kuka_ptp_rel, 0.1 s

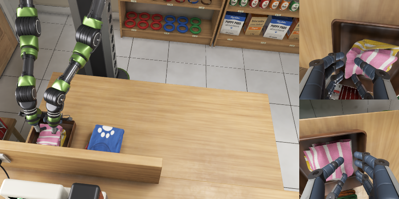R joints -15 43 33 1 -45 -165, 701 -28 61, -18 15 -97, -98 -5 17, 24, tips 0 -21 145, 12 20 146, -12 20 146. L joints -15 39 40 -4 -49 -156, 696 37 61, -16 -17 -97, 98 7 -17, 24, tips 0 21 146, 12 -20 146, -12 -20 146. Torso joints 694. Base. Camera 1303 588 1356, -55 -6 -83, -17 99 4

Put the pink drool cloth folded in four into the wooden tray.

R: PTP_REL {A1 -0.02, A2 -0.64, A3 1.37, A4 -0.03, A5 -0.73, A6 0.06}
R: GRIP(26.5)
L: PTP_REL {A1 -0.08, A2 -0.48, A3 1.03, A4 -0.03, A5 -0.54, A6 0.06}
L: GRIP(26.4)
